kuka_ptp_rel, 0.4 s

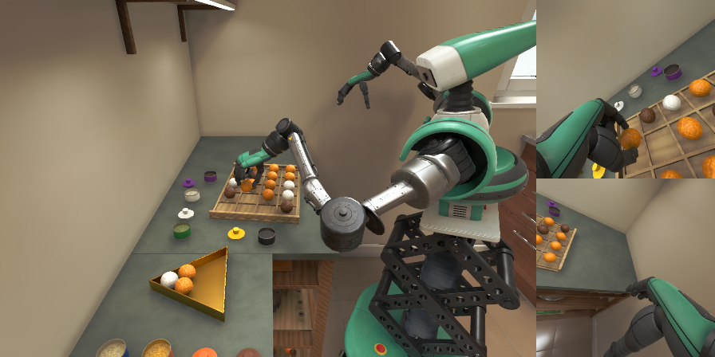R joints 121 70 -73 129 -93 95 -122, 421 -210 250, 0 0 -100, 100 0 0, 96, tips 15 -12 123, 21 106 124, 4 106 125, -13 107 122, -28 104 102. L joints 62 57 -42 112 32 -96 67, 573 319 91, 13 8 -99, -82 -55 -15, 20, tips 15 -22 124, 15 -70 125, 7 -44 69, -10 -41 61, -22 -40 55. Torso joints 205. Camera 70 963 544, 48 -74 -47, -84 -54 -1

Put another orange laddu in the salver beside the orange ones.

R: PTP_REL {A1 -0.07, A2 0.17, A3 -0.01, A4 -0.03, A5 -0.01, A6 -0.11, A7 -0.16}
L: PTP_REL {A1 -10.08, A2 18.22, A3 7.83, A4 4.49, A5 8.18, A6 11.71, A7 0.04}
L: GRIP(5.2)
